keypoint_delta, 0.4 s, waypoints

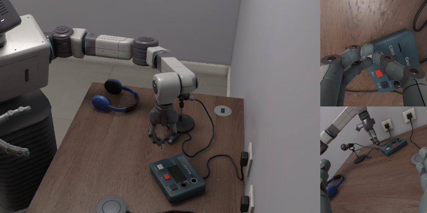R -398 850 957, 98 7 16, 12 40 -91, 126, tips 0 -75 146, 12 74 147, -12 74 147. L 30 964 1048, -3 100 2, 100 3 2, 0, tips 0 6 144, 12 -7 146, -12 -7 146. Camera 1088, 2 61 79, 100 -3 0

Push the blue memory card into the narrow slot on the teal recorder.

R500500500 L558519485495501499498500486t500477486i500518491m500518491
